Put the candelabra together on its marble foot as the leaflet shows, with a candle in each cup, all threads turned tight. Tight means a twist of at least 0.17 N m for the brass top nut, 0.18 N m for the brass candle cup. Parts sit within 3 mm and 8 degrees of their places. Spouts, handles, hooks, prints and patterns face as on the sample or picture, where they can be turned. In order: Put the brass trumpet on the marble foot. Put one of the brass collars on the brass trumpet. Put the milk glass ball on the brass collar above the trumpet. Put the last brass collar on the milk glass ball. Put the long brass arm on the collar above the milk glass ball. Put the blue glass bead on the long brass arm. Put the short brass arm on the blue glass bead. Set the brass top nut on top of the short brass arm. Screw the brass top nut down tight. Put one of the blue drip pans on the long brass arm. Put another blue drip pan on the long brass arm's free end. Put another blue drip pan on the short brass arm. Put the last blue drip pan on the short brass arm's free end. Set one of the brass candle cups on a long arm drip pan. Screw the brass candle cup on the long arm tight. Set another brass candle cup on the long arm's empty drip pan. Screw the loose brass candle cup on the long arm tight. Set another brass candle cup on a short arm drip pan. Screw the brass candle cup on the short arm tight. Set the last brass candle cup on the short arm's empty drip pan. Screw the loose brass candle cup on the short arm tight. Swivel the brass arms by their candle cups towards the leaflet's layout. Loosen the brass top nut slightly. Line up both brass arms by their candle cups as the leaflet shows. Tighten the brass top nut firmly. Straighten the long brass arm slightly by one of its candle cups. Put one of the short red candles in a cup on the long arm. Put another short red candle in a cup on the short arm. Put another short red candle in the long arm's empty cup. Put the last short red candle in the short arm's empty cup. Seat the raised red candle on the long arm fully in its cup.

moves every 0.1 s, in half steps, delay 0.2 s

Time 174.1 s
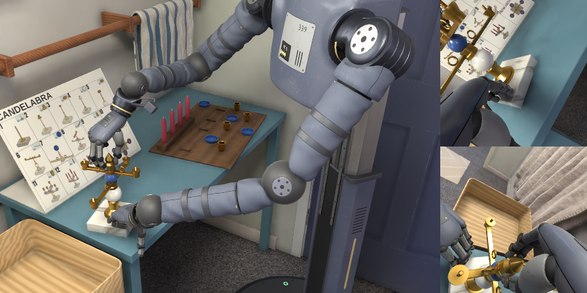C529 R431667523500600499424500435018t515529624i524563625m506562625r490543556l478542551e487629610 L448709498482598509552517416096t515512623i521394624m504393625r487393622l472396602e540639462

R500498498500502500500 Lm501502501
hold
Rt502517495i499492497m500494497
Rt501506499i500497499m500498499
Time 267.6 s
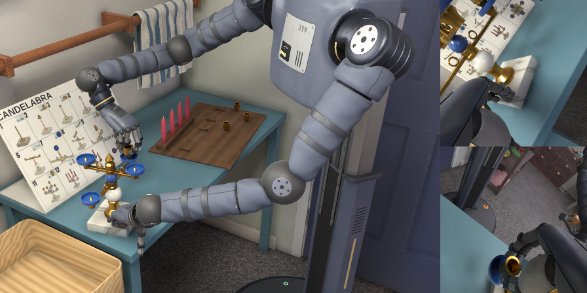C529 R439670549500600500590500456020t515529624i524564625m506563625r490542556l478541551e473615608 L448709498482598509552517416096t515512623i521401626m504394625r487393622l472396602e540639462

R500504500500526500500 L502498498
R500500500500554500500 L502496498
R500502500500580500500
R500502500500598500500 Li500503501
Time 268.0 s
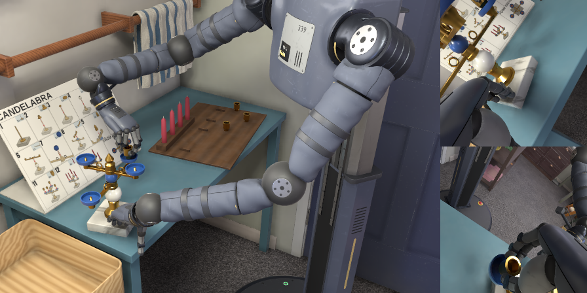C529 R439671549500600500586500449020t515529624i524564625m506563625r490542556l478541551e474616609 L448708498483598509552516416096t515512623i521402626m504394625r487393622l472396602e540639462

R500502500500606502500
R500502500500606502500 L500500498i500501500
R500500500500602500500 Li500499499
R500502500500600500500e563522535 Li500497499
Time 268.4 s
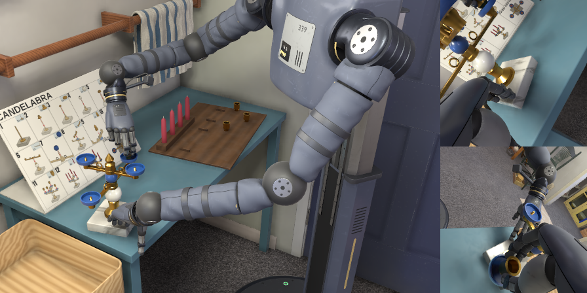C529 R439671549500600501523501403020t515529624i524564625m506563625r490542556l478541551e485618624 L448708498483598508552516416096t515512623i521405627m504394625r487393622l472396602e540639462

R500502500500596502500e565540515
R500500500500594502500 Li500495499
R500502500500596500500e554558474 Li500494498
R500502500500602500500 Li500494498
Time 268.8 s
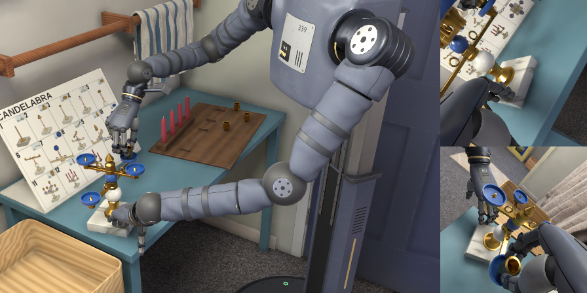C529 R439671549500600501451501413020t515529624i524564625m506563625r490542556l478541551e498621633 L449708497484598508552516416096t515512623i521402626m504394625r487393622l472396602e540639461

R500502500500608500500 Li500496499
R498502500502608500500
R498502500502608500500 Li500499500
R498502500502608500500
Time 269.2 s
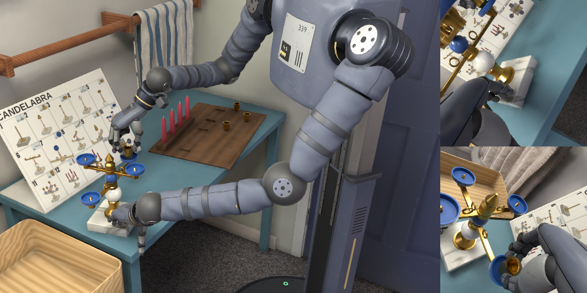C529 R439671549500600499404500473020t515529624i524564625m506563625r490542556l478541551e509636622 L449708497483598508552516416096t515512623i521395624m504394625r487393622l472396602e540639461

R500502500502598498500
R500500500502580498500e491518405
R500500500502554498500t502514496r500501500l500501500
R500500500502524498500
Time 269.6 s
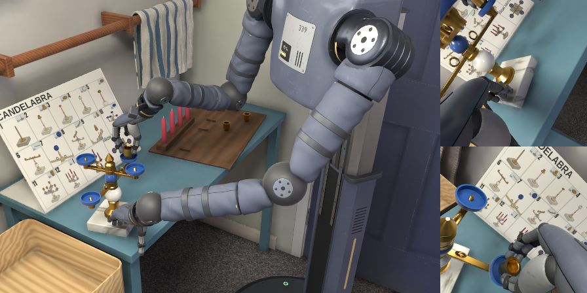C529 R439671549500600499408500540020t515528624i524563625m506563625r490542556l478541551e514648597 L449708497483598508552516416096t515512623i521394624m504394625r487393622l472396602e540639461

hold
hold
hold
Rt501507498i499497499m500497499
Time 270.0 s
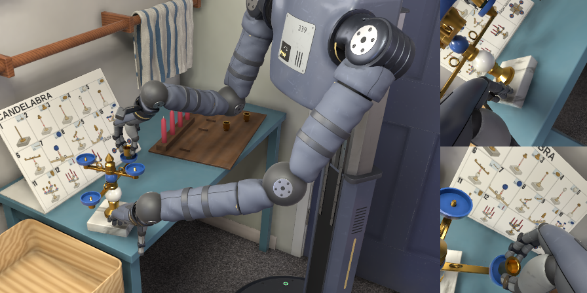C529 R439671549500600500421501561020t516528624i524563625m506563625r490543556l478542551e513649589 L449708498483598508552516416096t515512623i521394624m504394625r487393622l472396602e540639461

R500502500500494500500t499500500i500499500m500499500
R500500500500470500500t500499500i500502500m500502500
R500500500500440500500t500498500i500503500m500503500
R500500500500414500500t500497500i500504500m500504500e500476602
R500500500500396500500t500497500i500504500m500504500
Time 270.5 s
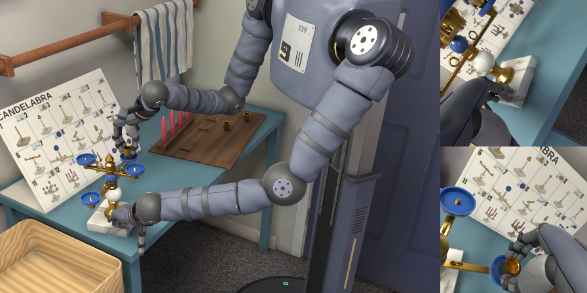C529 R439671549501600500415500553022t515526624i524564625m506563625r490543556l478542551e513648592 L449708497483598508552516416096t515512623i521394624m504394625r487393622l472396602e540639461

R502500500498388500500t500497500
R502500500498386500500t500499500m500503500r500499501l500499501
R500498498498388500500i500501500r500498504l501498504 L500500500
R500498498498392500500r500499503l500499503
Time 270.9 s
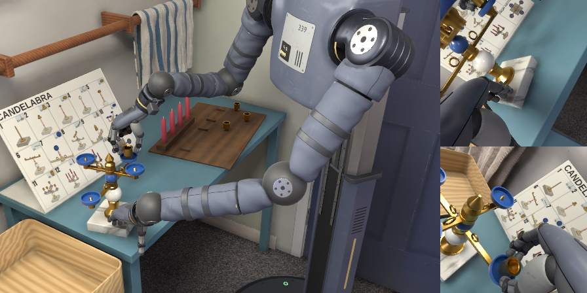C529 R439671549501600501402501482030t515523624i524569625m506568625r490543556l478542551e511640616 L449708498483598508552516416096t515512623i521394624m504394625r487393622l472396602e540639461

R498498500498398500500i500501500r500499506l501498505
R498498500496402500500r500499505e434428527
R500498500496404498500r500499505l500500503e429436504
R498498502498404500500r500500502l500500502
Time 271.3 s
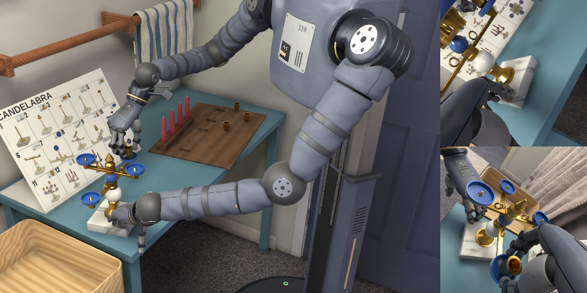C529 R439671549500600502446502416032t515523624i524570625m506570625r490541560l478540555e499623632 L448708498483598508552516416096t515512623i521394624m504394625r487393622l472396602e540639462

R498498502500400500500r500500502l500500502
R500498498500392498500
R500498498498388498500
R500500498500386500500
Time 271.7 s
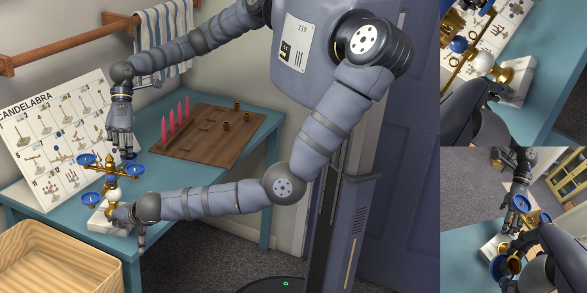C529 R439671550500600501517501402032t515523624i524570625m506570625r490540565l478539559e486615628 L449708498483598508552516416096t515512623i521394624m504394625r487393622l472396602e540639461

R500498498500392500500
R500496500502408500500
R500498500502432500500
R500500500502466500500
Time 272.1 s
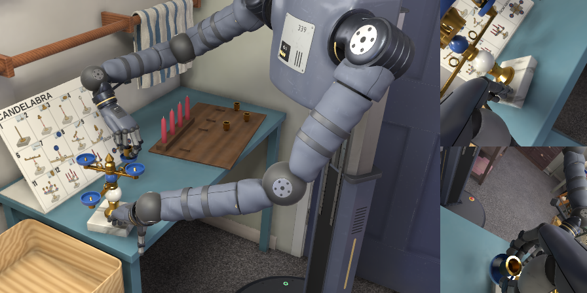C529 R439671549499600499585500447032t515523624i524570625m506570625r490540566l478539559e474615611 L448708498483598508552516416096t515512623i521394624m504394625r487393622l472396602e540639462

hold
hold
R500500500500500500500
hold
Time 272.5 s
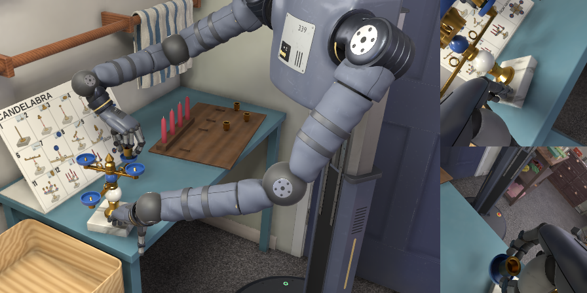C529 R439671549500600500597500476032t515523624i524570625m506570625r490540566l478539559e470614604 L449708498483598508552516416096t515512623i521394624m504394625r487393622l472396602e540639461

hold
hold
hold
R502500502
hold
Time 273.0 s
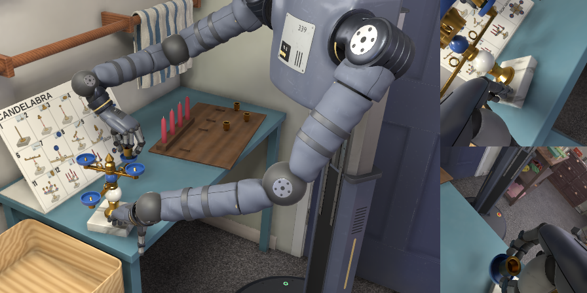C529 R439671549500600500597500476032t515523624i524570625m506570625r490540566l478539559e470614604 L448708498483598508552516416096t515512623i521394624m504394625r487393622l472396602e540639462

R502500500
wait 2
R498498500t500501500i500499500m500499500
R496498500500498498500t500505500i500496500m500495500
R498498498500496498500
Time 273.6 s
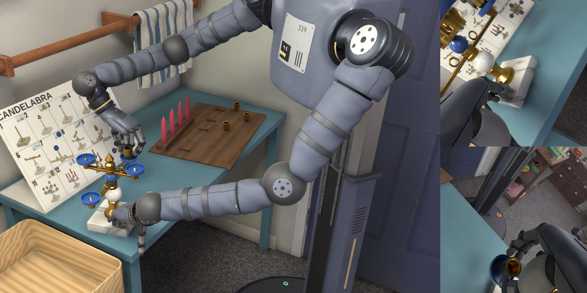C529 R439671549500600500597500476032t515523624i524570625m506570625r490540566l478539559e470614604 L448708498483598508552516416096t515512623i521394624m504394625r487393622l472396602e540639462

Rt500504500i500496500m500495500
Rt500504500i500496500m500495500
R500500500500506500500t499499500i500496500m501500500
R500500500500530500500i500495500
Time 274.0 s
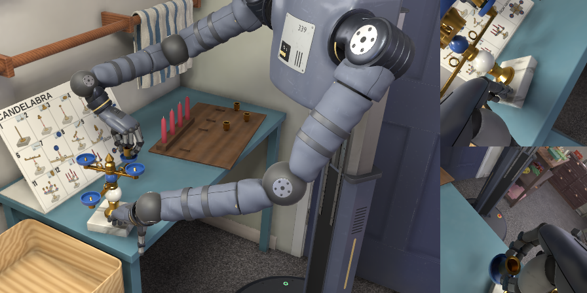C529 R439671549500600500597500478024t516527624i524566625m506565625r490540566l478539559e470614603 L448708498484598508552516416096t515512623i521394624m504394625r487393622l472396602e540639462

R500500500500558502500t500506499i499499500m500497499
R500500502500586502500t501511498i499497499m499494498r500500497l501500498e535506569
R500502502500606500500t501512497i499496498m499493498
R500502500500612500500i499495498r500500497l501501497
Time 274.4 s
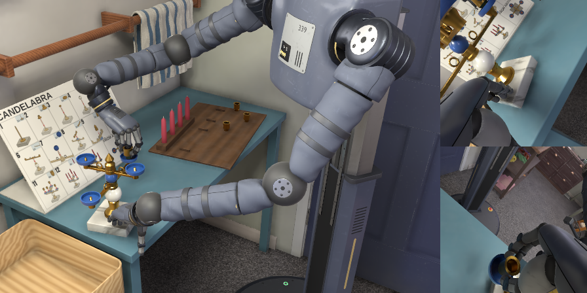C529 R439671549500600500590500456023t515527624i524564626m507565625r490540566l478539559e472615608 L449708498483598508552516416096t515512623i521394624m504394625r487393622l472396602e540639462

R500500500500612500500t501511497i499494498r500500497
R500500500498610500500t501512496m500493497r500500497l500500498
R500500500498606502500t501513496m500492497r500500497l500500498e558500559
R500500498500600502500r500500497l500500498e570540526
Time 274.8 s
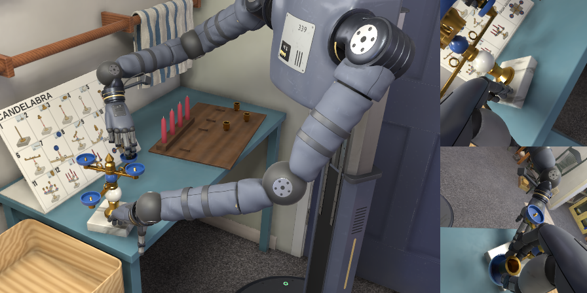C529 R439671549500600501528501404020t515529624i524564625m506564625r490540562l479540556e484616626 L449708498483598508552516416096t515512623i521394624m504394625r487393622l472396602e540639462

R500500498500598500500l500501498e579568496
R500500500500602500500t500513497r500501497l500501498e574572478
R500500500500606500500
R500500498500610500500
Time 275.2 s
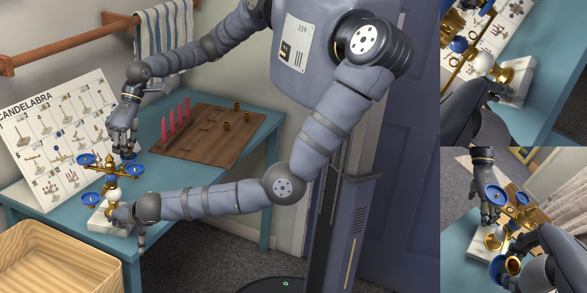C529 R439671549500600500453500412020t515529624i524563625m506564625r490540559l479540554e499623632 L449708498484598508552515416096t515512623i521394624m504394625r487393622l472396602e540639461

R498500500502614500500r499501499l500501498
R498500500502616500500
R498500500502616500500
R500500500502606500500t501514496r500502499
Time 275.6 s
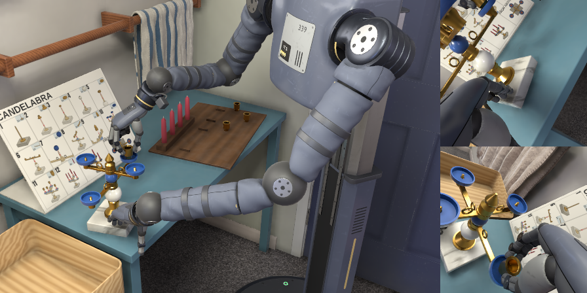C529 R439671549500600499403500474020t514528624i524563625m506564625r490541557l478541552e512639618 L449708498483598508552516416096t515512623i521394624m504394625r487393622l472396602e540639462

R500500500502588498500
R500500498502560498500e481506436
R500500498502528500500
hold
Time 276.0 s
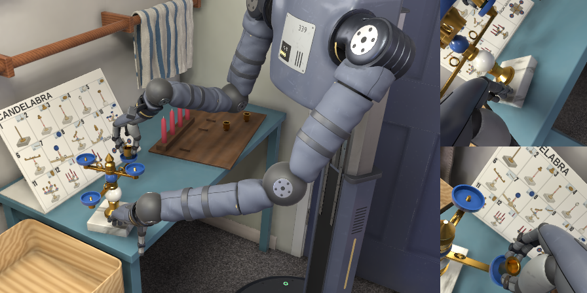C529 R439671549500600499414500550020t515528624i524563625m506563625r490543556l478542550e515649592 L449708497483598508552516416096t515512623i521394624m504394625r487393622l472396602e540639462

hold
hold
R500500500500498498500t501508498i499498499m500496498
R500500500500492498500t500501500i500499500m500499500
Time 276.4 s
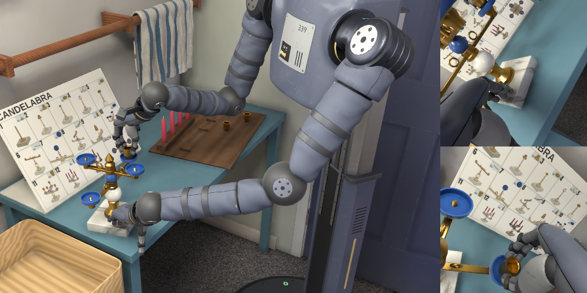C529 R439671549499600500421500561020t514528624i524563625m506564625r490543556l478542550e513649589 L449708498483598508552516416096t515512623i521394624m504394625r487393622l472396602e540639461

R500500500500470500500t500499500i500501500m500501500
R500500500500442500500t500497500i500503500m500503500
R500500502500414500500t500497500i500504500m500504500e500476604
R500500502500396500500t499496500i500504500m500504500
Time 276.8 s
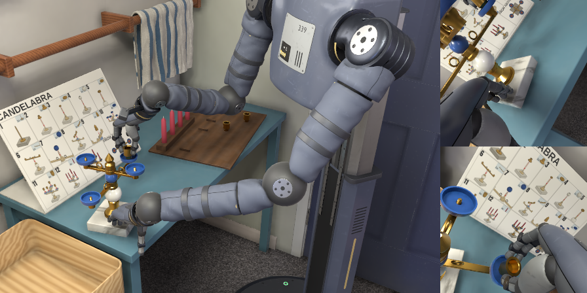C529 R439671549500600500415500552022t514527624i524563625m506564625r490543556l478542550e513649592 L449708497484598508552516416096t515512623i521394624m504394625r487393622l472396602e540639461

R502500502498388500500
R502500500498386500500t500499500i500502500m500502500r500499502l500499501
R500498498498388500500i500502500r500498506l501498505
R500498498498390500500t501501500m500501500r500498504l500498504
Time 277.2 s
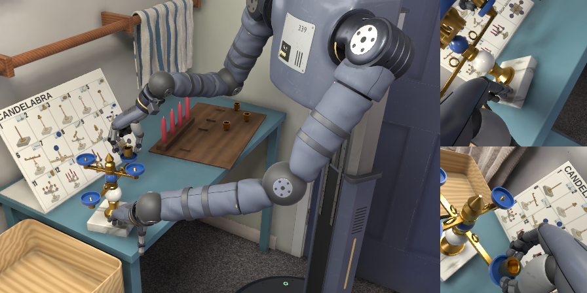C529 R439671549500600501402500481031t514523624i524568625m506569625r490543556l478542550e511640616 L449708498483598508552516416096t515512623i521394624m504394625r487393622l472396602e540639461

R498498500498396500500r500499506l501498506
R498498500498402500500r500499505e434428523
R498498500498404498500r500499505l501500504e430438503
R498498502498404498500r500500502l500500502
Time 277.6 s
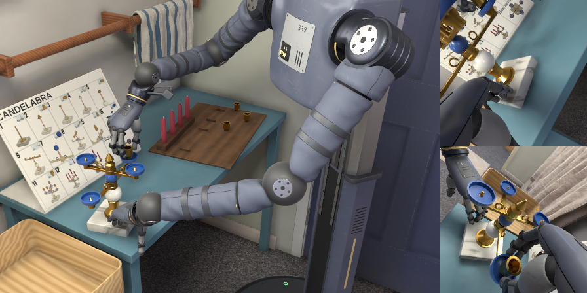C529 R439671549500600501448501415032t515523624i524570625m506570625r490541561l478539555e499622633 L448708498483598508552516416096t515512623i521394624m504394625r487393622l472396602e540639461

R498498502498400498500r500500501
R500498498498394498500
R500498498498388500500
R500498498500386500500
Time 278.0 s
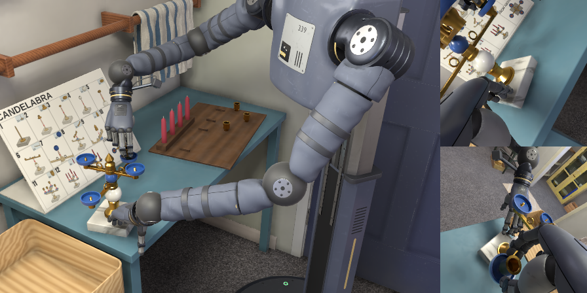C529 R439671549500600501519501402032t515523624i524570625m506570625r490540566l479539559e486615628 L448708498483598508552516416096t515512623i521394624m504394625r487393622l472396602e540639461

R500498498502392500500
R500498500502408500500
R500498500502432498500
R500500500502466498500
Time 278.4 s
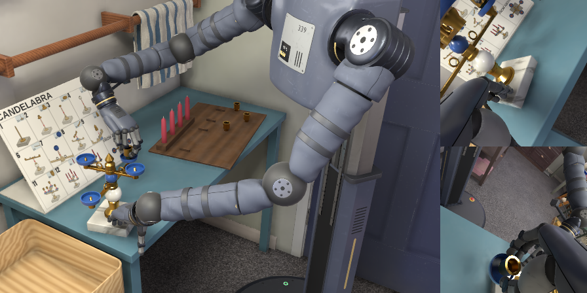C529 R439671549499600499585500448032t515523624i524570625m506570625r490540566l478539559e474615610 L448708498483598508552516416096t515512623i521394624m504394625r487393622l472396602e540639461

hold
hold
hold
R502500500500498502500t500505500i500497501m500495500
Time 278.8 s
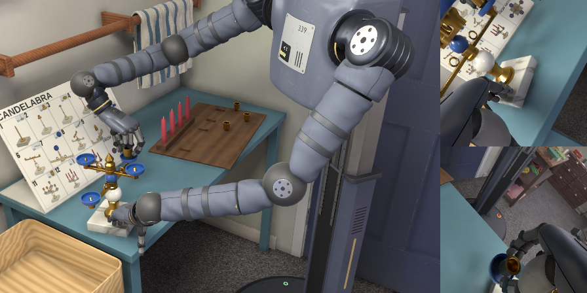C529 R439671549501600500597499477032t515523624i524570625m506570625r490540566l478539559e470614603 L449708497483598508552516416096t515512623i521394624m504394625r487393622l472396602e540639461

hold
R500500500500498500500t500505500i500496500m500495500
R500498500500498500500t500499500i500493500m500495500
Rt500499500m500495500
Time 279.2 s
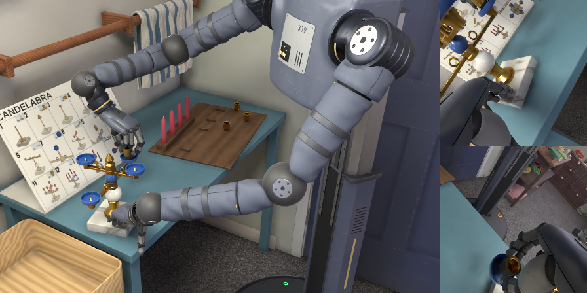C529 R439671549500600500598500478026t515527624i524568626m506567625r490540566l478539559e470614603 L448708498484598508552516416096t515512623i521394624m504394625r487393622l472396602e540639461

R500500500500506500500t500502500i500499500m500499500
R500500500500530500500t501508498i499498498m500497498r500500499
R498500500500558500500t501513497i499495498m500495497r500500497l501501498
R500500502500586500500t502516496i499493498m500493497e535506567
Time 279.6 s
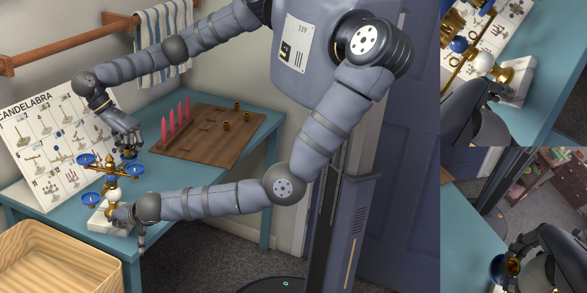C529 R439671549500600500597500477023t515526625i524564626m506564626r490540566l478539559e470614604 L449708498483598508552516416096t515512623i521394624m504394625r487393622l472396602e540639461

R502500502500606500500t501514496r500500497l501501497
R502500502500612500500i499492497r500500497
R502500500500612502500m499493497l500500498
R500500500500610502500t503514496i499493498r500500497l500500498
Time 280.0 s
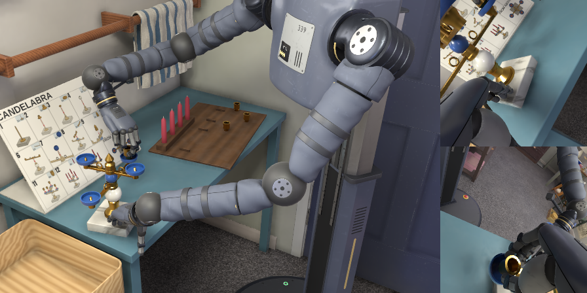C529 R439671549500600501574501433020t515529624i524564625m507563625r490540563l479540557e477616617 L448708498484598508552516416096t515512623i521394624m504394625r487393622l472396602e540639461

R502500500498606500500l500500498e558500559
R502498498498600500500r500501497l500501498e572538528
R502498498500598502500e578566498
R502500498500602502500r500501498l500501498e574572480
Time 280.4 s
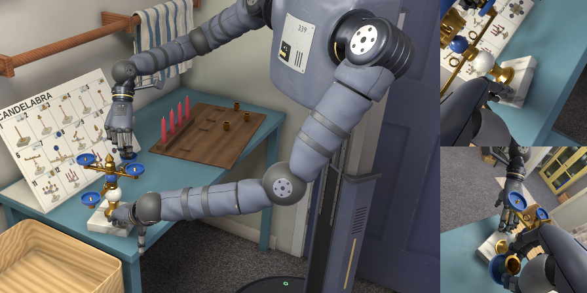C529 R439671549501600501489501401019t514529624i524564625m506563625r490540560l479540554e490615632 L449708498484598508552516416096t515512623i521394624m504394625r487393622l472396602e540639461

R502500498500606502500
R500500498502610500500
R500500498502614500500r499501499l500501499
R500500498502614500500
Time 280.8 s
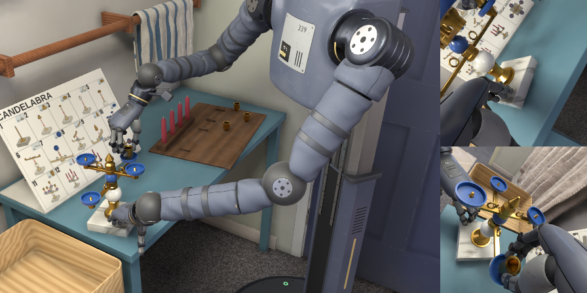C529 R439671549501600500430500429019t514529624i524564625m506563625r490541557l478541552e506630629 L448708498484598508552516416096t515512623i521394624m504394625r487393622l472396602e540639461

R498500498502614500500
R498498498502606500500
R500498498502588500500
R500498498504562500500
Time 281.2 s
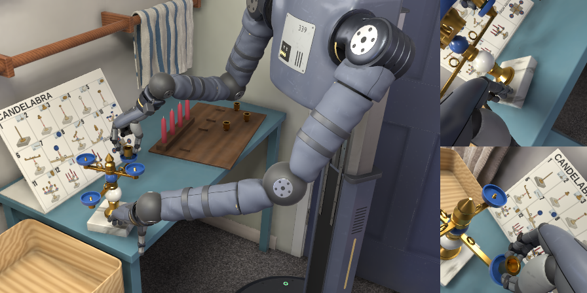C529 R439671549501600499401501516019t515528624i524563625m506562625r490542556l478542551e514646605 L449708498483598508552516416096t515512623i521394624m504394625r487393622l472396602e540639461

R500498498504530498500
hold
hold
R500498500500498500500t502512497i499494499m500496499r500501499
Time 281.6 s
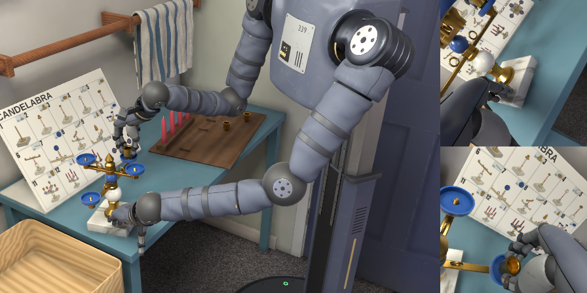C529 R439671549500600500420500560019t514528624i524563625m506562625r490542556l478542551e514649588 L449708497483598508552516416096t515512623i521394624m504394625r487393622l472396602e540639461

R498498500500494500500t501505499i499498499m500498499r500501500
R498498500500470500500t500499500i500501500m500501500r500499500
R500500500500442500500t500498500i500502500m500502500r500499500e503488570
R500500500500414500500t500497500i500503500m500503500
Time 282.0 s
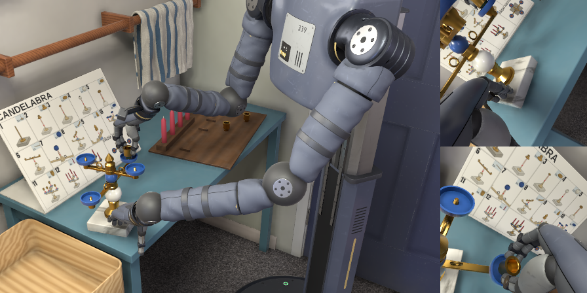C529 R439671549501600500419501559020t515528624i524563625m506563625r490543556l478542551e514649589 L449708498483598508552516416096t515512623i521394624m504394625r487393622l472396602e540639461

R500500500500394500500t500497500i500504500m500504500
R502500500500388500500t500497500
R502500500498386500500t500499500i500503500m500503500r500500502l500499501
R502500500498388498500m500503500r500499504
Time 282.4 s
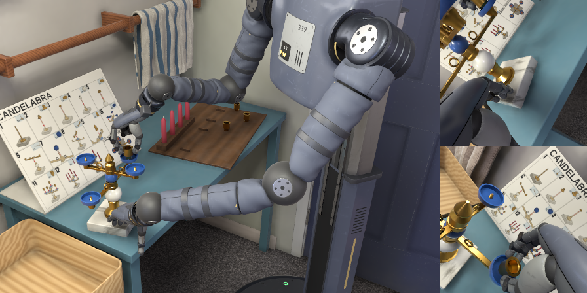C529 R439671549500600501400500501027t514524624i524567625m506566625r490542556l478542551e513644609 L449708498483598508552516416096t515512623i521394624m504394625r487393622l472396602e540639462

R500500500498392498500r500499503l501497503
R498500500498398500500i500501500r500499506l501498506
R500498500498402500500e432430525
R500498500498404500500r500500504e427436504
